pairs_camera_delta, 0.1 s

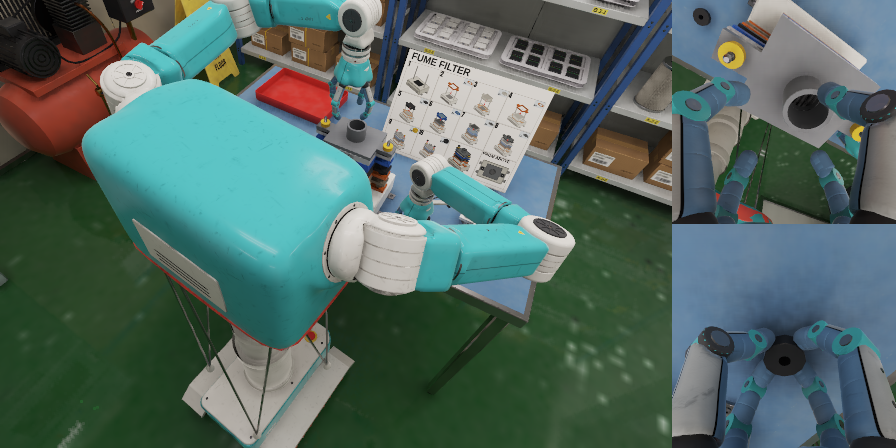R 200 11 1048, -6 61 79, -66 57 -49, 22, tips 0 -18 122, 19 0 122, 0 18 122, -17 0 122. L 32 -278 918, -7 62 78, 64 -57 51, 68, tips 0 41 123, 41 0 123, 0 -41 123, -41 0 123. Base. Camera 836, 6 -61 -79

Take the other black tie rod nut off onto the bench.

R: position x=+0 y=+0 z=-1 rotation rx=+0.1 ry=+0.0 rz=+0.0 grip=-15 thumb thumb_x=+0 thumb_y=+14 thumb_z=-7 index index_x=-21 index_y=+0 index_z=-11 middle middle_x=+0 middle_y=-23 middle_z=-13 ring ring_x=+21 ring_y=-1 ring_z=-12 | L: position x=+21 y=+6 z=-2 rotation rx=+0.2 ry=+2.7 rz=+2.9 grip=+1 thumb thumb_x=+0 thumb_y=+0 thumb_z=+0 index index_x=+0 index_y=+0 index_z=+0 middle middle_x=+0 middle_y=+1 middle_z=+0 ring ring_x=+0 ring_y=+0 ring_z=+0 | base forward=+0 left=+0 turn_left=+0.0
